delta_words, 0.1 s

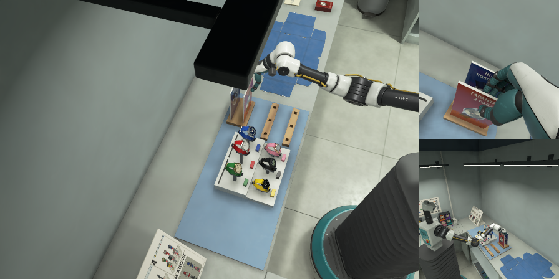R 85 1176 914, -17 96 -22, -93 -8 36, 23, tips 15 28 124, 21 66 125, 4 66 125, -13 66 122, -28 69 109. Base. Camera 1397, -6 87 49, 100 7 0

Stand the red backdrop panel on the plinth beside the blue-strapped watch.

R right 0 close 8t500505500i500495500m500496500r500495500l500495500
